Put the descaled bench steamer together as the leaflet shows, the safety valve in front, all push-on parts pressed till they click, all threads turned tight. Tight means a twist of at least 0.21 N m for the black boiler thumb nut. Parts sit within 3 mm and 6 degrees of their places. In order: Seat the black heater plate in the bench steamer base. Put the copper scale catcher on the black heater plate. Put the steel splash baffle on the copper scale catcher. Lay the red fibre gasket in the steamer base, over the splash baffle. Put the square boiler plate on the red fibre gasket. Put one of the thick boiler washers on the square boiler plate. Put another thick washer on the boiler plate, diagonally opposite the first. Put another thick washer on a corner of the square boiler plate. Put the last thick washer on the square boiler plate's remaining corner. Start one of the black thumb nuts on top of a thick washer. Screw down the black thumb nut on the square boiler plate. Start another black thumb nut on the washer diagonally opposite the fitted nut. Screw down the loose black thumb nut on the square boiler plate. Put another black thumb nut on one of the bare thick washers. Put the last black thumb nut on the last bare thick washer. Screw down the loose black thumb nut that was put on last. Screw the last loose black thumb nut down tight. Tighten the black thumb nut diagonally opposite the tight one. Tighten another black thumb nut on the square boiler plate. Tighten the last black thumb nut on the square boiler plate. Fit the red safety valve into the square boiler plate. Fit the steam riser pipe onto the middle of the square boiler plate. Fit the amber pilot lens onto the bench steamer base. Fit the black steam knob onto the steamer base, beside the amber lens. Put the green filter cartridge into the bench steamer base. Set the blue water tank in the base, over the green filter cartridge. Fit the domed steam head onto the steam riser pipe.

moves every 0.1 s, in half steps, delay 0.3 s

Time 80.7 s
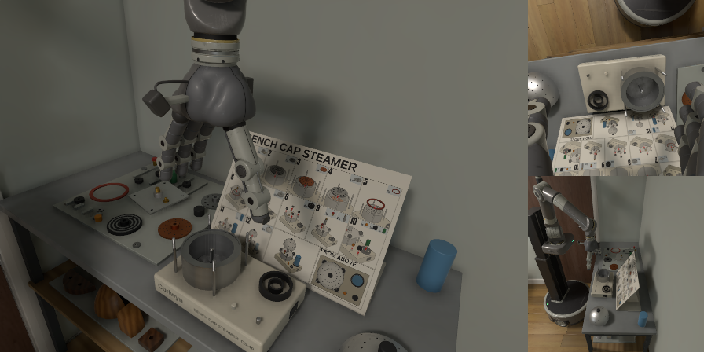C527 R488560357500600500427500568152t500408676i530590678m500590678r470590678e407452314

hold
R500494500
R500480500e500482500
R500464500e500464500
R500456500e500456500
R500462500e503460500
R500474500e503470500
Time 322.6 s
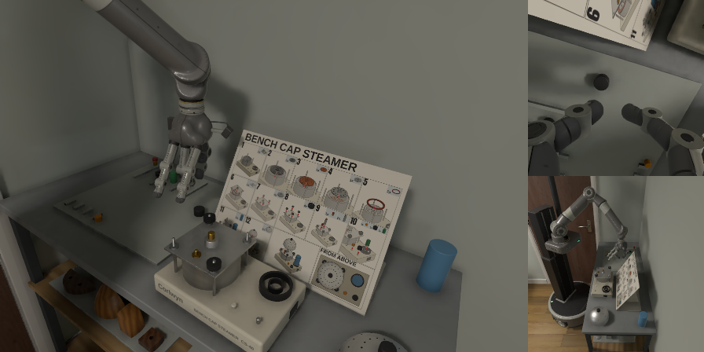C527 R462601441500600499468499405025t500472674i530624658m500520676r470621660e389476407

R479518564503510500500r500503497
R480520562500510500500
R479522561500510500500
R479520558503510500500
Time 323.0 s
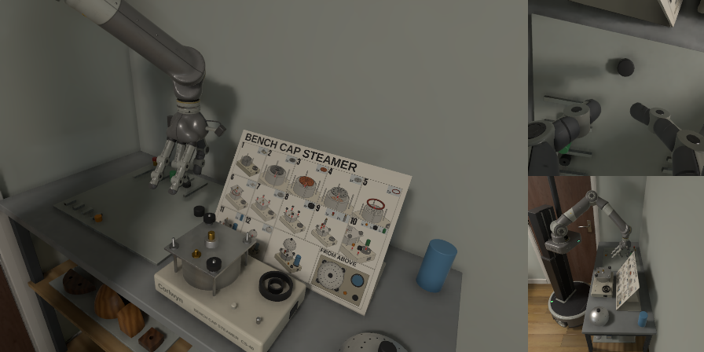C527 R457605456500600500460500408035t500469676i530625657m500528678r470624657e386484413

R481518552503510500500
R485518548502508501500
R486518544500508500500
R489518538501508498500
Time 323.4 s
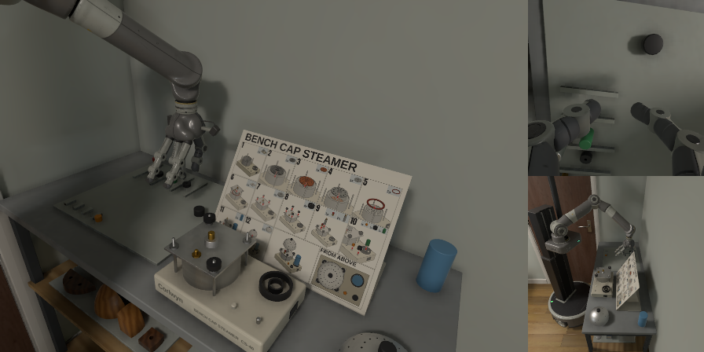C527 R453609469500600500452500412036t500469676i530625657m500528678r470625657e384493417

R490516533503506500500
R492516528502504501500
R493516523500504500500
R493516518
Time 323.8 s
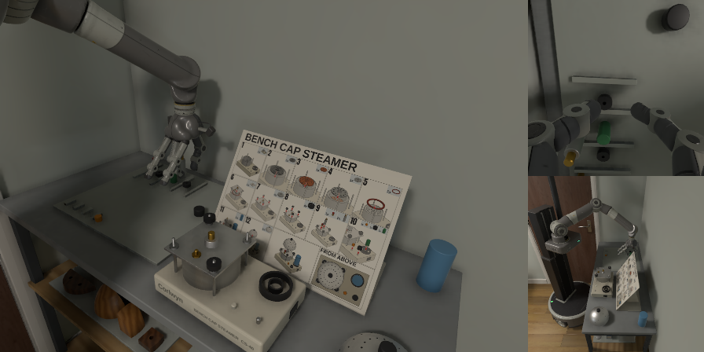C527 R450613478500600499447500415036t500469676i530625657m500528678r470625657e385500420

R494512510503502500500
R499510504
hold
hold
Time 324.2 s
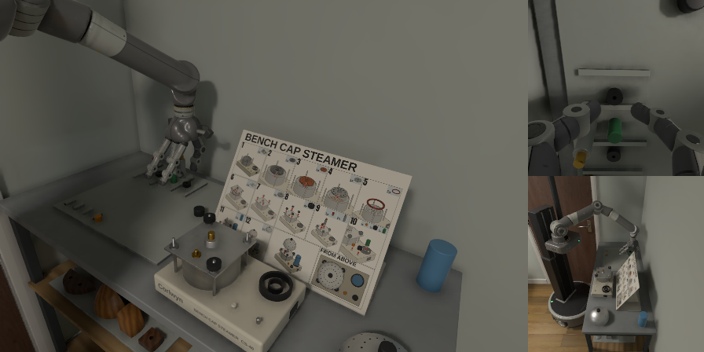C527 R448617483500600499445499416036t500469676i530625657m500528678r470625657e385504421

hold
hold
hold
R498510499
R498520499
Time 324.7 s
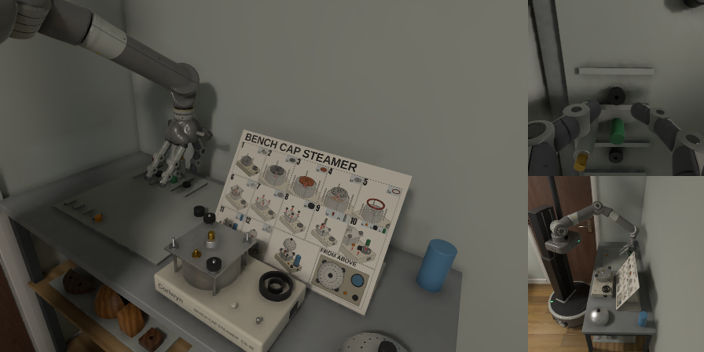C527 R448618483500600500445500417036t500469676i530625657m500528678r470625657e385504421

R498524499
R497524500
R497522500
R500518500
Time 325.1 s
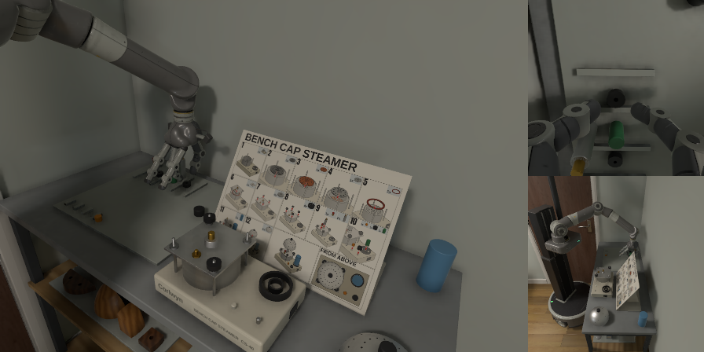C527 R448621483500600500445500417036t500469676i530625657m500528678r470625657e385506422

R501516498
R501516498
R500514500
R500510500
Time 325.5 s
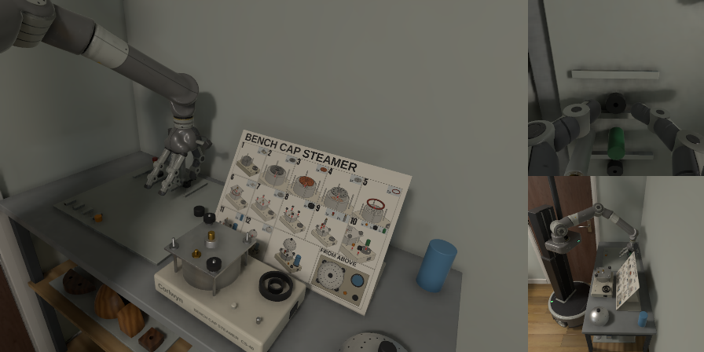C527 R448626483500600500445500417036t500469676i530625657m500528678r470625657e386509423

R501506498
hold
hold
hold
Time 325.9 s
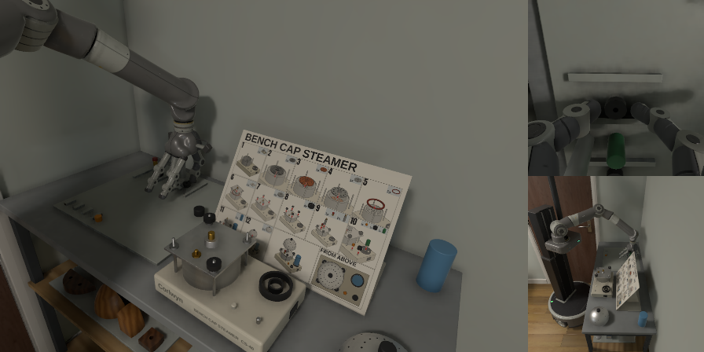C527 R448628483500600500445500417036t500469676i530625657m500528678r470625657e386511423

Rt500504500m500495500
hold
Rt500504500m500495500
Rt500504500m500495500
Rt500504500m500496500
Rt500501500m500498499
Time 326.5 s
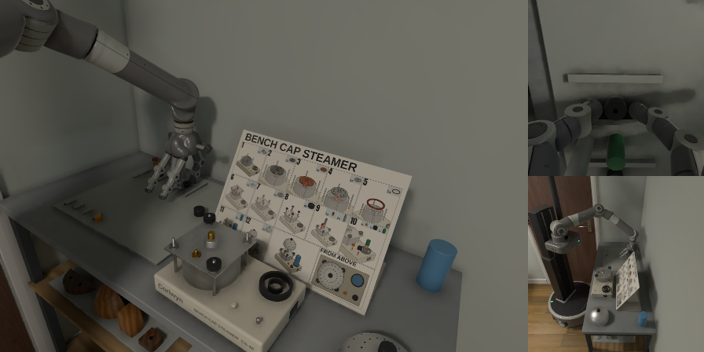C527 R448628483500600500445500417029t500472676i530625657m500524678r470625657e386511423

Rt500511497i500498502m500482493r500496503
Rt500521491i500494505m500467484r500493506
R500496500t500525489i500491508m500462481r500492506
R500490500t500523490i500492506m500465483r500492506
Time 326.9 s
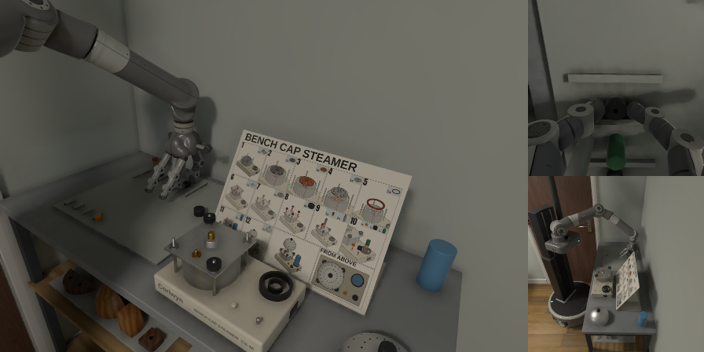C527 R448628483500600500445500417024t500475676i530624657m500522678r470623658e386511423

R500484500t500521492i500492506m500467485r500492506
R498482499t500515495i500492506m500475490r500492505
R498480499t500509497i500492505m500484494r500492505
R500476500i500492505r500492505
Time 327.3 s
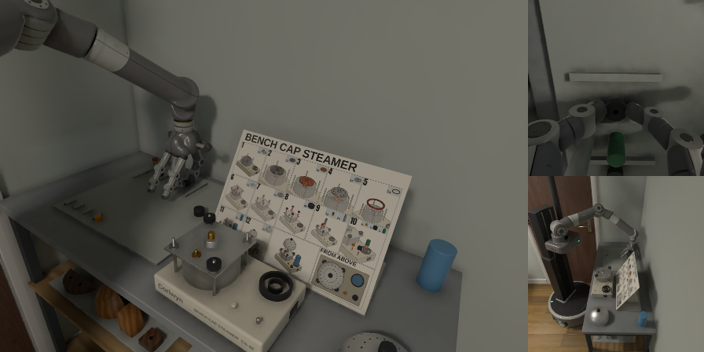C527 R448626483500600501445500417021t500476675i530614666m500521677r470614665e386509423

R500480500t500509497m500484494r500492505
R500490500i500494503r500492505
Rt500510497r500491504
Ri500496502
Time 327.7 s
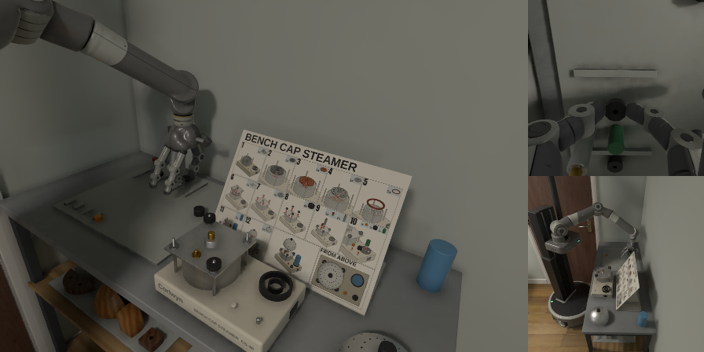C527 R448622483500600501445500417022t500476675i530605672m500521678r470604672e385506422

Ri500495502r500496502
R501494496
R501480493
R504470480i500497501
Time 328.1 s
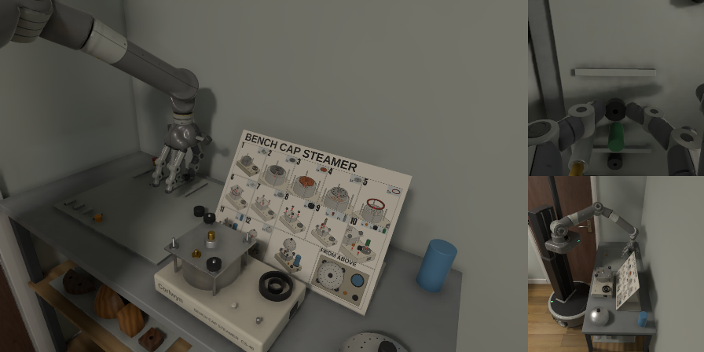C527 R448621483500600500445500417022t500475675i530599674m500521678r470595676e385506422

R507466461e485466490
R509466441497498500500e482456484
R510462427t500511497m500482494
R515462412
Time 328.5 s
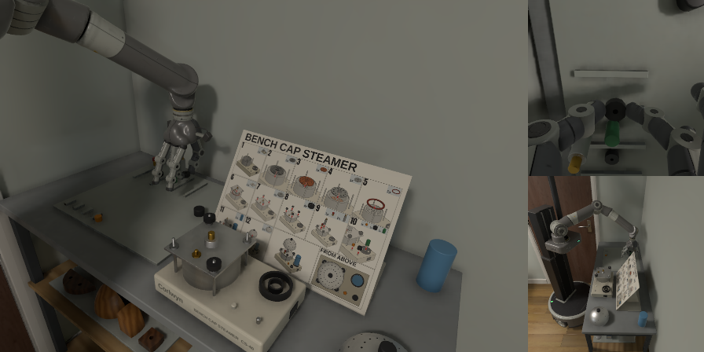C527 R449616478500600501445501417022t500475675i530595676m500521678r470595676e383501420

R518462399t500514495m500479492
R518462391t500515494m500476490
R518462388t500517494m500474489
R519464387t500518493m500472488
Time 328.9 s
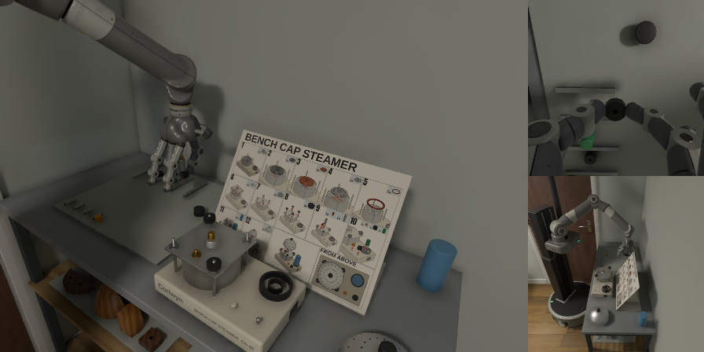C527 R452608460500600500446500416022t500475676i530594676m500521678r470595677e381487414

R519468387t500519492m500470486
R520470388499498502500t500518493
R520470385m500471487
R521470384
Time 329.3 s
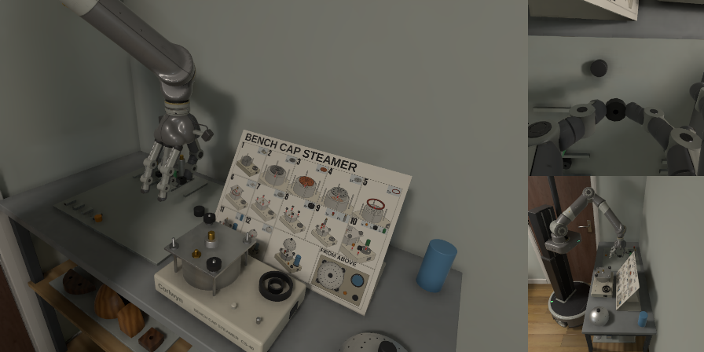C527 R455600435500600500445500416021t500476675i530594676m500521678r470595677e382472405

R520474385
R519476387
R520478388
R519482392497500500500
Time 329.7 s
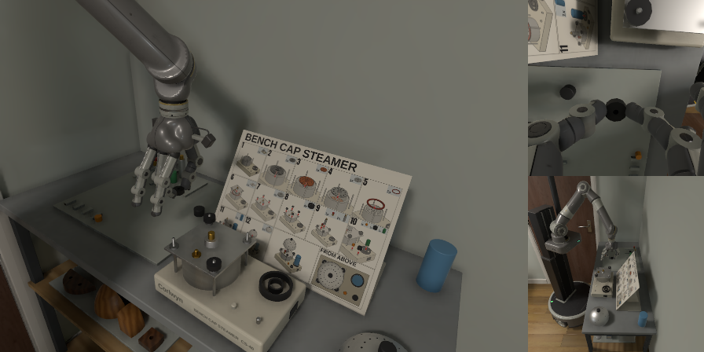C527 R459594410500600501446501416021t500476675i530594676m500521678r470595677e387460394

R519488402
R515496418
R512504431498500499500
R509512453
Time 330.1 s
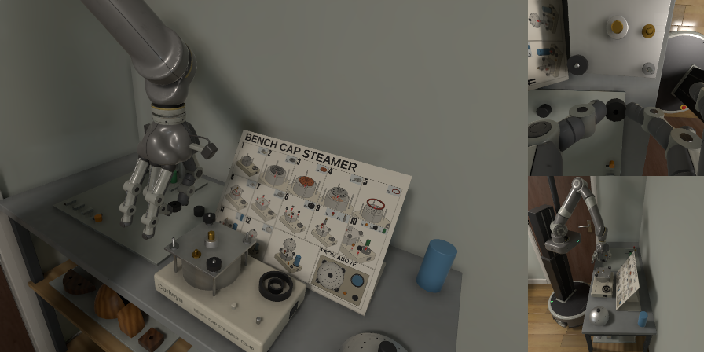C527 R463590387499600501447500415021t500476675i530594676m500521678r470595677e393452384

R504520477
R501520493t500515495m500474489
Rt500510497i500499501m500483493r500498500
Rt500507498m500486495r500499500
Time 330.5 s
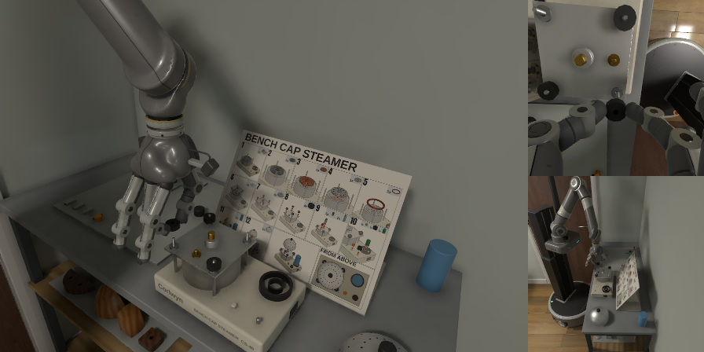C527 R465593376500600500447500415021t500476675i530594676m500521678r470595677e398451381

hold
Rm500486495r500501500
R500504500i500501499
R500506500
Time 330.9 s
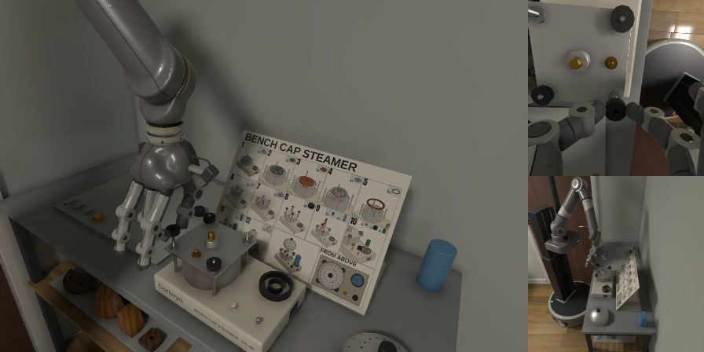C527 R465594376500600500447500415022t500475676i530594677m500521678r470593677e399452382

R500510500
R502512501
R500512500
R499512502
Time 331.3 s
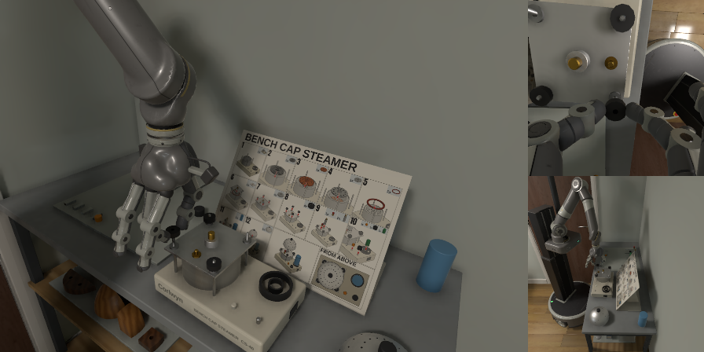C527 R465595376500600500447500415022t500475676i530594676m500521678r470594677e399452383

R500514500
R500514500
R500512500
R500508500
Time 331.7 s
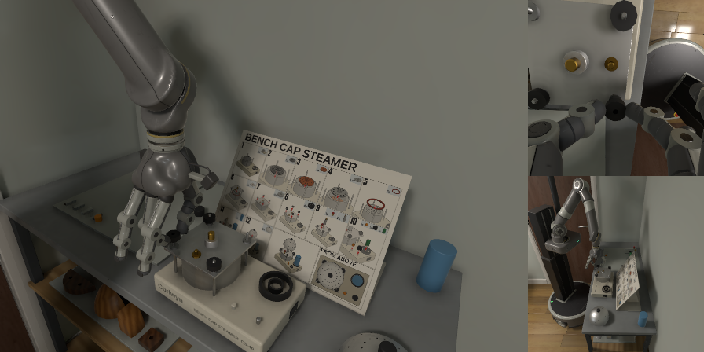C527 R465598376500600500447500415022t500475676i530594676m500521678r470594677e401454384

R500504500
Rt500510497m500483494r500501500
Rt500512496m500480493
Rt500514495m500478491
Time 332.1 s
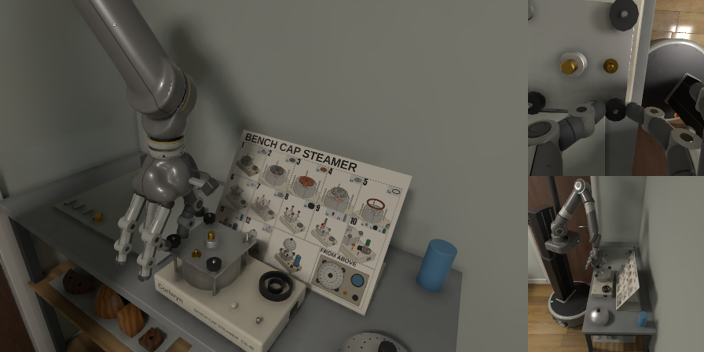C527 R465600376500600500447500415022t500476675i530594676m500521678r470595677e402455385

Rt500516494m500475490
Rt500508498m500487496
Rt500499500m500500501
Rt500498500m500502500
Rt500497500m500503500
R500502500t500496500m500503499
Rt500495500i500509496m500505500r500508496
Rt500497500i500519490r500517491
Ri500520488m500503500r500517490
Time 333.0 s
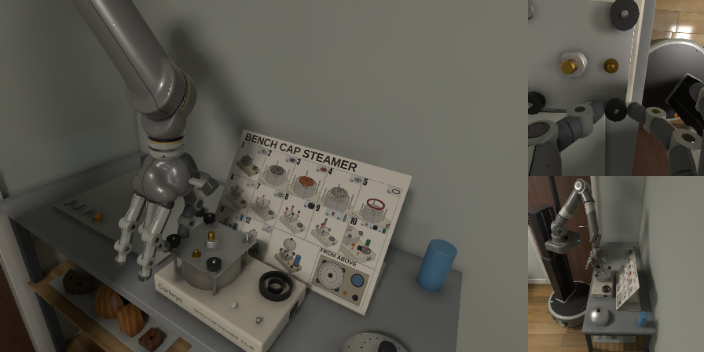C527 R465600376500600500447500415029t500472676i530594676m500524678r470595677e403455385

R500490500i500516489r500513491
R500476500i500512491r500506495
R499466504500494500500i500509493r500507495
R496466510500482500500r500508494
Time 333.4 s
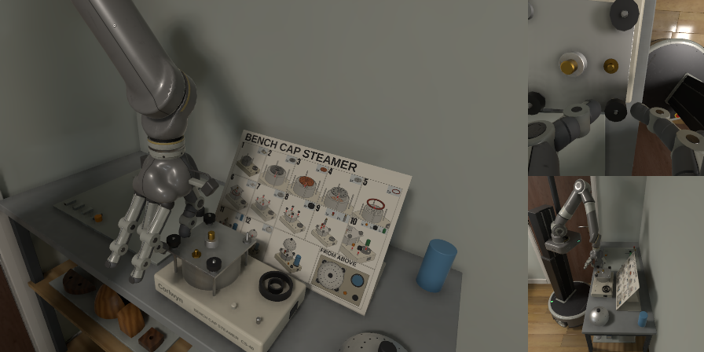C527 R465600376500600500447500415035t500470676i530615664m500528678r470611668e402454385

R493472520500470500500
R491480529500458500500i500501499r500505496
R487488539499444502500r500505495
R483492547499432502500r500505495
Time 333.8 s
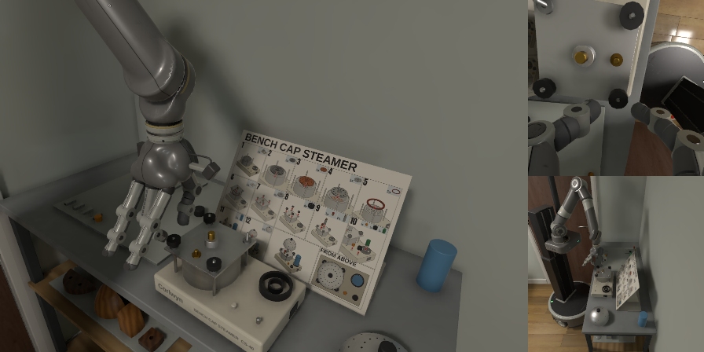C527 R464593378500600500455500411036t500470676i530624658m500529678r470617664e398451381

R481496552500424500500r500505496
R478498555500420500500
R480500557502418501500
R480502557502418501500r500504496
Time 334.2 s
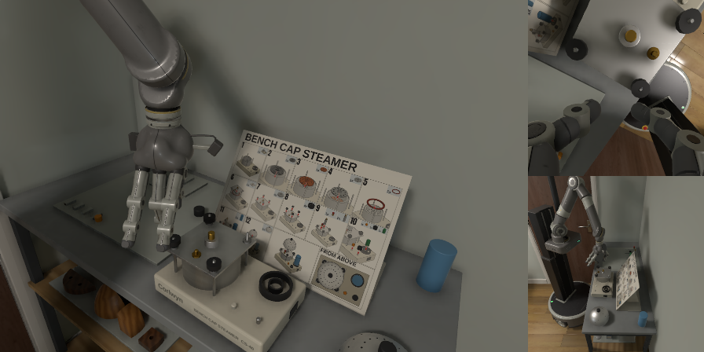C527 R460591388500600499507499400036t500470676i530624657m500529678r470619662e396448376

R480504557502418501500
R477506557502416501500r500503497
R479506558502416501500r500505496
R480506557500418500500
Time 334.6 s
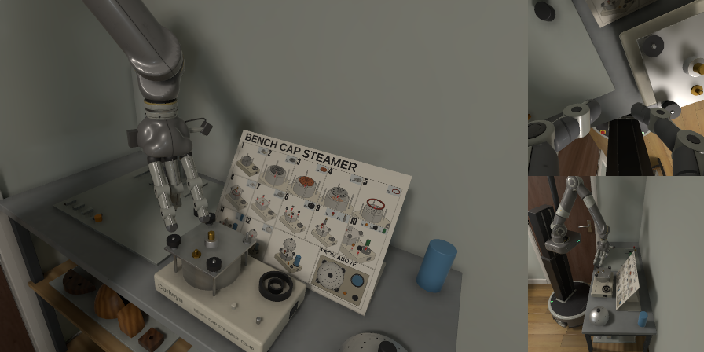C527 R456591401500600499565500424036t500470676i530624657m500529678r470622660e397447375

R480506557500418500500r500502498
R478508555502418501500
R478510555502418501500
R480510557502418501500e510512516
